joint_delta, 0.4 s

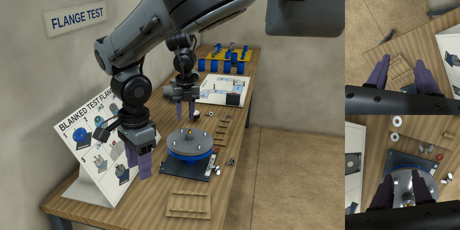R joints 80 7 -116 101 -65 -15 67, 337 -4 155, 0 0 -100, -89 -45 0, 35. L joints 96 76 -124 119 -64 -12 4, 336 400 215, 0 0 -100, 81 -58 0, 47. Torso joints 593. Base. Camera 74 893 636, 29 -84 -45, -95 -32 -3

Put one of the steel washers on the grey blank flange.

R458604450439593485421500 L500500500500499500500500 B500500500
